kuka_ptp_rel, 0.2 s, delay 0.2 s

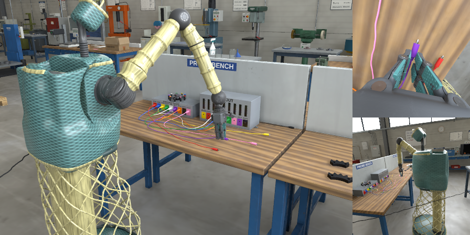R joints 133 5 -27 118 38 -19 24, 589 -487 57, 1 -9 -100, -99 -13 1, 13. Torso joints 700. Base. Camera -948 -1403 774, 73 60 -32, 63 -78 -2

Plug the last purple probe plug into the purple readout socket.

PTP_REL {A1 1.03, A2 -0.22, A3 0.58, A4 -1.91, A5 -3.67, A6 -1.97, A7 -3.88}
GRIP(0.0)
